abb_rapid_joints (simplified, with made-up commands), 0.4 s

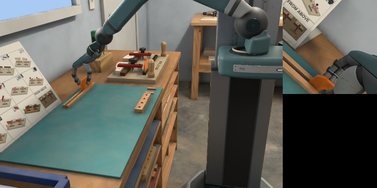R joints 90 53 80 8 0, 76 -712 858, 0 0 -100, 0 -100 0, 24, tips 15 27 124, 24 66 126, 7 66 125. Torso joints 635. Base. Camera 1143 -165 1284, -89 -23 -39, -24 97 -3
MoveAbsJ [89.9,53.1,80.4,8.3,-0.1], v10, fine, tool0;
g_MoveTo 23.9;
Set_thumb [14.9,27.2,124.1];
Set_index [23.8,66.0,125.7];
Set_middle [6.5,66.1,125.0];
Set_torso [634.7];
Set_base [0.0,0.0,0.0];

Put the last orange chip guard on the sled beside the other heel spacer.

MoveAbsJ [89.7,52.8,80.9,8.0,0.1], v10, fine, tool0;
g_MoveTo 24.0;
Set_thumb [14.7,26.9,124.1];
Set_base [0.1,0.0,0.0];
